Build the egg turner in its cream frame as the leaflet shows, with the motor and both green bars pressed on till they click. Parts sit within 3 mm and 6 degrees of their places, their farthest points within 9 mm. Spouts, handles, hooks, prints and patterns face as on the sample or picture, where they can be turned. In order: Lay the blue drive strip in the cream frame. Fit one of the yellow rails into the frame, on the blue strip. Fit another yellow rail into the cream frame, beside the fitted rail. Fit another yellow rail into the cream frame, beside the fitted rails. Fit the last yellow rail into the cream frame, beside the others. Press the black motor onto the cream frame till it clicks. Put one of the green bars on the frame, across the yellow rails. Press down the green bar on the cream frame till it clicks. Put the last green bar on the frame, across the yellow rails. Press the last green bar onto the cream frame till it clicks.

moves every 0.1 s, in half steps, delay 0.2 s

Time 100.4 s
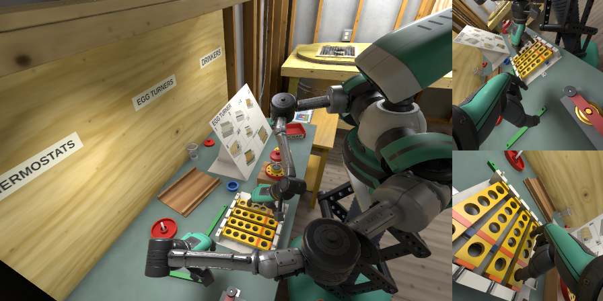C537 R516676390510597521409500542058t515497624i515597625m506543574r490541565l479539559e544602450 L468656330500600499450499413046t515495624i515412625m506456574r490460566l478461559e534602305

R500494500l501500500
R500484500
R500468500
R500454500
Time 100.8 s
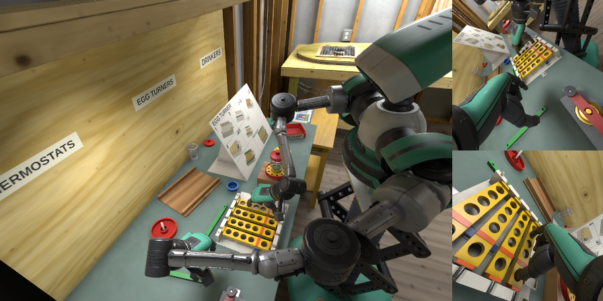C537 R516675390510597521409500542058t515497624i515597625m506543574r490540566l478539560e544602450 L468656330500600499450499413046t515495624i515412625m506456574r490460566l478461559e534602305

R500444500
R500442500
R500450500
R500464500
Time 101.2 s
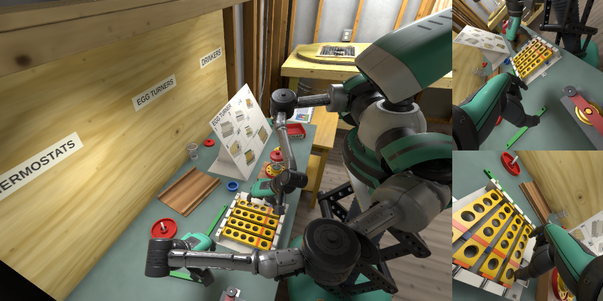C537 R516667390510597521409500542058t515497624i515597625m506543574r490540566l479539560e543597451 L468656330500600499450499413046t515495624i515412625m506456574r490460566l478461559e534602305

R500480500
hold
hold
hold
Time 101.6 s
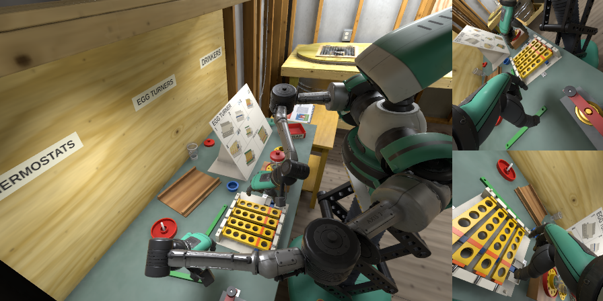C537 R516659390510597521409500542058t515497624i515597625m506543574r490540566l479539560e543593452 L468656330500600499450499413046t515495624i515412625m506456574r490460566l478461559e534602305

hold
Rt500498500i501502500m500500506r500500502
Rt500495500i503505500m499508527r500500518l501498508
Rt500493499i505507499m498533545r498514543l500504531
